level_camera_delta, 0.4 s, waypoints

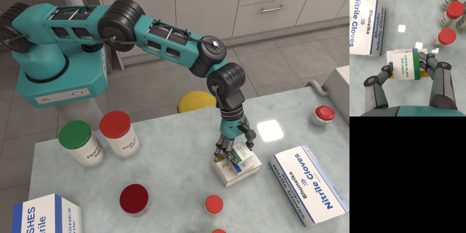R 160 637 283, 23 85 -48, -90 0 -43, 45, tips 0 -33 122, 19 26 123, 0 27 123, -19 67 121. Camera 764, -4 84 54, 100 5 0

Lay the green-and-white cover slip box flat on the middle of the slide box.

R501504499500500500485t500510498i500492498m500492498r500500500
